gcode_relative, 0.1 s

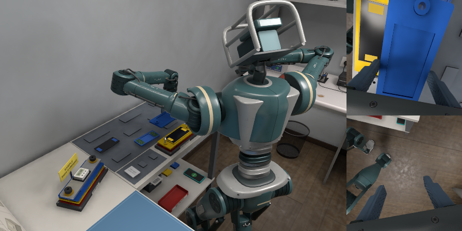R 308 -210 188, 0 0 -100, 82 -57 0, 69. L 407 200 115, -1 1 -100, 87 50 -1, 86. Base. Camera -693 607 849, 79 -30 -54, -35 -94 2

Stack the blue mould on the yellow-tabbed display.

T2 G91 G1 X-0.9 Y-3.6 Z-2.6 A0.0 B0.0 C0.0 S77.0
